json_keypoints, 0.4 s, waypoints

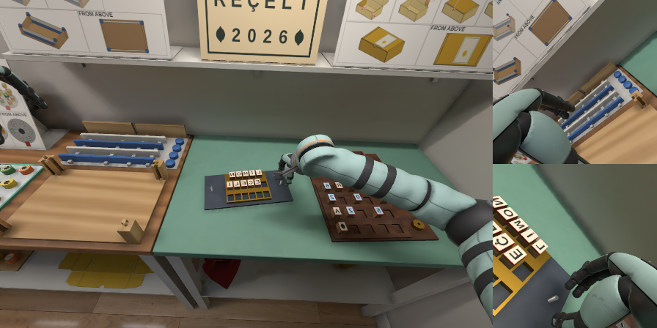R 590 -194 56, 1 0 -100, 100 -1 1, 29, tips 13 19 105, 20 60 105, 6 61 105. L 523 303 328, 0 0 -100, -100 0 0, 81, tips 13 10 103, 18 -89 104, 3 -90 105. Base. Camera 208 -11 508, 70 -11 -70, -13 -99 3
{"right": {"points": [589.7, -194.0, 176.0, 565.8, -194.1, 55.9, 615.1, -194.3, 56.2], "thumb": [13.1, 18.5, 104.6], "index": [20.2, 60.2, 105.1], "middle": [5.5, 60.5, 105.1]}, "left": {"points": [523.5, 302.7, 448.3, 472.9, 303.1, 328.4, 573.5, 303.4, 328.1], "thumb": [12.7, 10.3, 103.3], "index": [17.8, -89.0, 104.3], "middle": [3.4, -89.5, 105.2]}, "base": [0.0, 0.0, 0.000]}

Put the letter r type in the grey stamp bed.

{"right": {"points": [564.5, -352.9, 174.5, 539.8, -351.5, 54.6, 588.8, -355.6, 54.5], "thumb": [13.2, 18.6, 104.6], "index": [20.2, 60.3, 105.1], "middle": [5.0, 60.1, 105.2]}, "left": {"points": [523.4, 302.1, 448.5, 472.8, 302.6, 328.6, 573.4, 302.8, 328.3]}}
